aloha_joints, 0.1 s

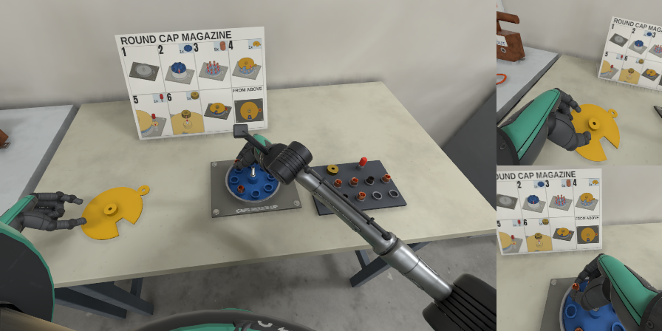R joints 35 13 -58 96 15 -56 78, 473 138 66, 0 60 -80, 100 -1 -1, 4, tips 16 32 124, 16 58 125, 7 45 62, -10 42 56, -22 42 51. L joints -64 20 48 124 90 -30 13, 248 458 64, 50 -51 -70, -71 -71 1, 27, tips 15 -18 125, 15 -76 126, 6 -43 74, -10 -40 66, -21 -39 60. Torso joints 341. Base. Head 13 49. Camera 93 19 533, 61 15 -77, 23 -97 -1
[-1.111, 0.356, 0.837, 2.162, 1.563, -0.522, 0.234, 0.28, 0.015, -0.018, 0.125, 0.015, -0.076, 0.126, 0.006, -0.043, 0.074, -0.010, -0.040, 0.066, -0.021, -0.039, 0.060, 0.608, 0.233, -1.016, 1.684, 0.256, -0.976, 1.361, 0.05, 0.016, 0.032, 0.124, 0.016, 0.058, 0.125, 0.007, 0.045, 0.062, -0.010, 0.042, 0.056, -0.022, 0.042, 0.051, 0.341, 0.000, 0.000, 0.000, 0.235, 0.848]

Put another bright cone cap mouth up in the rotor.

[-1.111, 0.356, 0.837, 2.161, 1.564, -0.522, 0.234, 0.28, 0.015, -0.018, 0.125, 0.015, -0.076, 0.126, 0.007, -0.043, 0.074, -0.010, -0.040, 0.066, -0.021, -0.040, 0.060, 0.602, 0.233, -1.017, 1.663, 0.253, -0.952, 1.356, 0.00, 0.017, 0.043, 0.121, 0.017, 0.047, 0.122, 0.007, 0.045, 0.062, -0.011, 0.043, 0.055, -0.021, 0.041, 0.051, 0.341, 0.000, 0.000, 0.000, 0.235, 0.848]
